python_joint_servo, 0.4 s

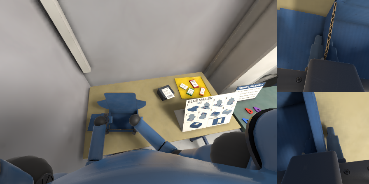R joints -39 -4 91 -18 -77 48, 403 -37 883, 33 -12 -94, -13 -99 8, 18. L joints -1 -13 98 3 -59 -6, 444 203 885, 44 -4 -90, -10 -99 0, 7. Torso joints 845. Base. Head -6 56. Camera 97 -8 1760, 56 -6 -83, -10 -99 0
right.servo_j([-0.683, -0.072, 1.591, -0.312, -1.346, 0.842])
right.gripper.move(0.018)
left.servo_j([-0.011, -0.227, 1.714, 0.046, -1.032, -0.105])
left.gripper.move(0.007)
torso.move(0.845)
base.move(0.000, 0.000, 0.000)
head.move(-0.105, 0.977)

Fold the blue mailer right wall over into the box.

right.servo_j([-0.688, -0.057, 1.508, -0.334, -1.295, 0.867])
right.gripper.move(0.015)
left.servo_j([-0.009, -0.221, 1.711, 0.047, -1.040, -0.106])
left.gripper.move(0.001)
torso.move(0.844)
head.move(-0.103, 0.977)
